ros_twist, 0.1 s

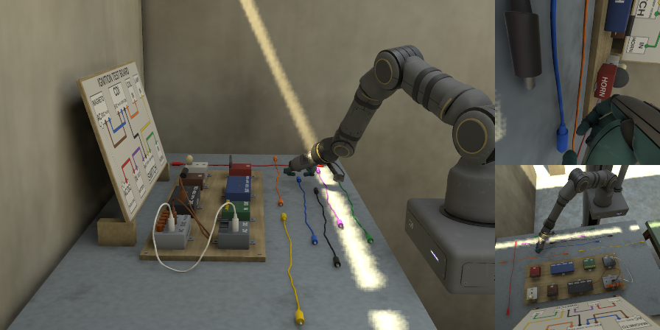R 363 -558 19, 0 -76 -64, 100 -1 0, 12, tips 14 22 91, 14 57 91, 5 36 62. Base. Camera 500 1036 470, 1 -97 -26, -100 -1 1

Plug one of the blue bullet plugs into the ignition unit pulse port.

twist: {linear: {x: 0.004, y: 0.003, z: -0.027}, angular: {x: 0.01, y: 0.00, z: -0.06}}
gripper: {position: 0.012}
thumb: {thumb_x: 0.000, thumb_y: 0.000, thumb_z: 0.000}
index: {index_x: 0.000, index_y: 0.000, index_z: 0.000}
middle: {middle_x: 0.000, middle_y: 0.000, middle_z: 0.000}
cmd_vel: {linear: {x: 0.000, y: 0.000}, angular: {z: 0.00}}
